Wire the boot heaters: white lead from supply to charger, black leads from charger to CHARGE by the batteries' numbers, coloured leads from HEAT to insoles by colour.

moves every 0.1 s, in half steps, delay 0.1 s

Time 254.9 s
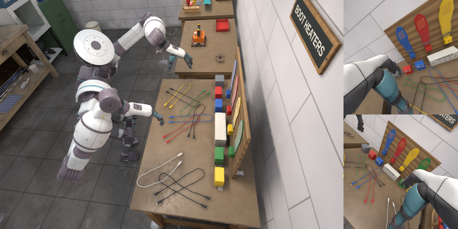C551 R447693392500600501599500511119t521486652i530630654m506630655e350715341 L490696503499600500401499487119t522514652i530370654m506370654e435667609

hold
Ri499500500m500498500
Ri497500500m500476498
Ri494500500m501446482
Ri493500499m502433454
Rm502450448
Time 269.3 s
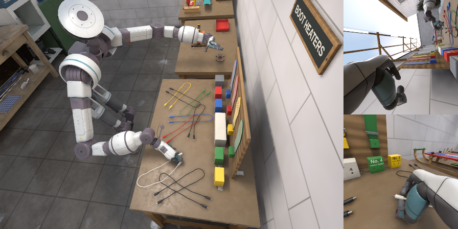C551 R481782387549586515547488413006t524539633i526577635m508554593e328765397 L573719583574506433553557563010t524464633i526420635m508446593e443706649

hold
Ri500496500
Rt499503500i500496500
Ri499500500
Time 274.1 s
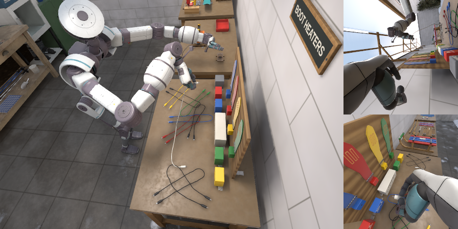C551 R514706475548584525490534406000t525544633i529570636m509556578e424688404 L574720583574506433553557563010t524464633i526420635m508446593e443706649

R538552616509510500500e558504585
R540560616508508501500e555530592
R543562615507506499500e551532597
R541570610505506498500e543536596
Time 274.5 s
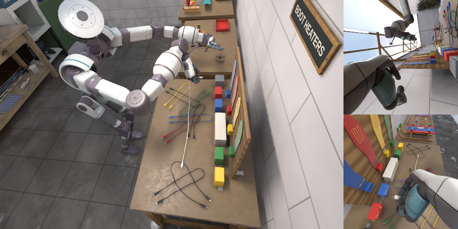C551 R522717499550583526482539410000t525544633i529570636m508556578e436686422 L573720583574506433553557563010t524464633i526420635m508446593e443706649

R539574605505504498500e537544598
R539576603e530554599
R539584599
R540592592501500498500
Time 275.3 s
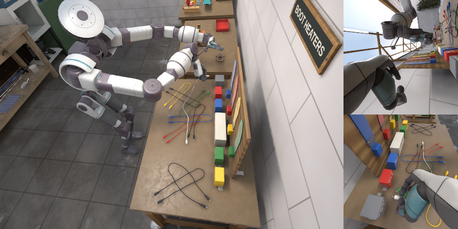C551 R539751539551582527479542412000t525544633i529570636m508556578e447705462 L574720583574506433553557563010t524464633i526420635m508446593e443705649

R531608529
R524586515
R515558505e495520522
R507530499
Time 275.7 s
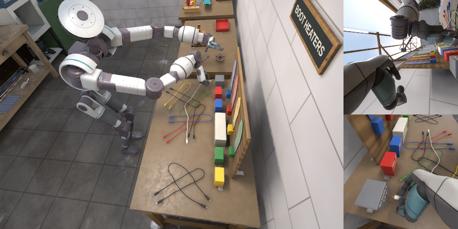C551 R546773547551582527479542412000t525544633i529570636m508556578e446714476 L574720583574506433553557563010t524464633i526420635m508446593e443705649

R502512495
Rt502510495i501489493
Rt502506497i500492495
Rt502505498i500494496
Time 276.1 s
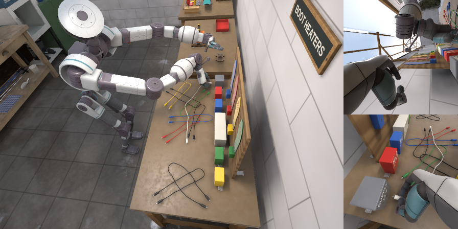C551 R546776547552581527480543412000t525544633i529570636m508556578e445715477 L573719583574506433553557563010t524464633i526420635m508446593e443705649

hold
hold
hold
hold
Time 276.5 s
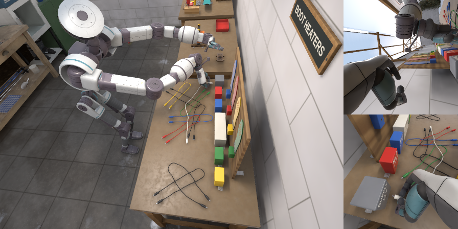C551 R547776547552581527480543412000t526543634i528569636m509556578e445716477 L573720583574506433553557563010t524464633i526420635m508446593e443705649

hold
R508498501500496504500
R514496502502490510500
R517494501
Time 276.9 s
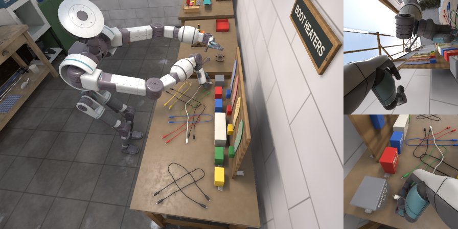C551 R547777547551582528480542412000t526543634i528569636m508556578e446715477 L573720583574506433553557563010t524464633i526420635m508446593e443705649

R514498498
R512500499
R512500499
R512498499
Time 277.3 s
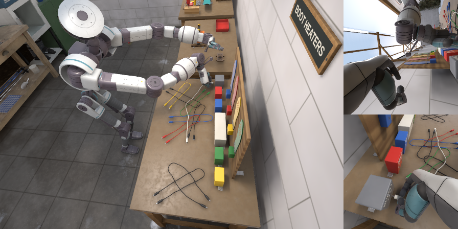C551 R550776547547583530482543411000t526543634i528569636m508556578e446714480 L573720583574506433553557563010t524464633i526420635m508446593e443705649

R512500499
R507500499
hold
Rt501507497i501493496
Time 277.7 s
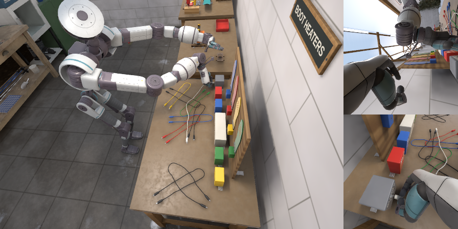C551 R552776547547583530482543411000t526543634i528569636m508556578e446713481 L573719583574506433553557563010t524464633i526420635m508446593e443705649

Rt501509496i501492496
R503500499t501512494i502489493m500500501
R507500499t502519490i503482489m500500502
R510500498t504527483i506475482m500500501
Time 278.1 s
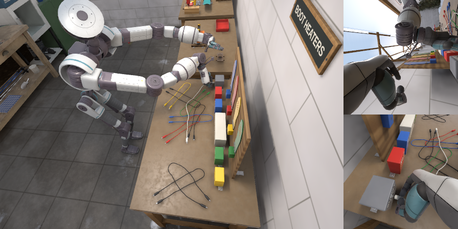C551 R552776546547583530482543411000t526543634i527569636m508556579e446713481 L573719583574506433553557563010t524464633i526420635m508446593e443705649

R512500497t504527483
R514500498t504528483i505473481m500500499
R517502497t505528483
R517502497
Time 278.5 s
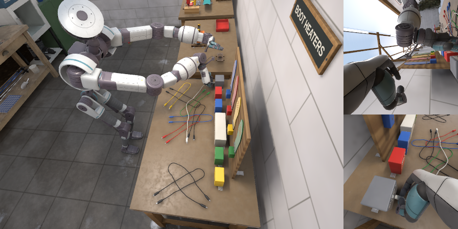C551 R553776546547583530482543411000t525544633i527570636m508556580e446713483 L573719583574506433553557563010t524464633i526420635m508446593e443705649

hold
hold
Rt504527483
hold
hold
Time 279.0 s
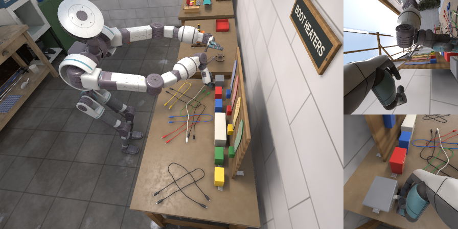C551 R554776546547583530482543411000t524545633i527570637m508556579e446713483 L573719583574506433553557563010t524464633i526420635m508446593e443705649

R505502498
R498502499
hold
R498502499
hold
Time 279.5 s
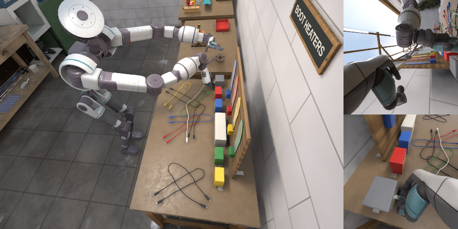C551 R554776546547583530482543411000t524545634i527570637m508556579e446713483 L574720583574506433553557563010t524464633i526420635m508446593e443705649

hold
R503500499499500502500t502515492i503485491
R505500498t499500500i500499500
R504494495t500499500i500501500
R501488492t500499500
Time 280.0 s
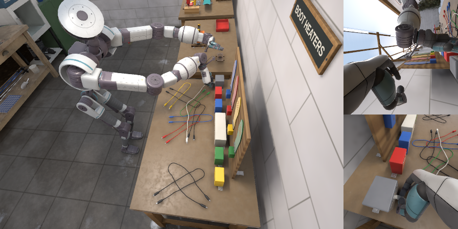C551 R554776546546583530482542411000t524545634i528570637m508556579e446713484 L573719583574506433553557563010t524464633i526420635m508446593e443706649

R499478488t501499500i500501500e505486478
R493468486t501499500i500502500e503484469
R488462482502494496500t500496499i499506499m500499504e503488449
R482460472501486492500t500493499i499508498m500500507
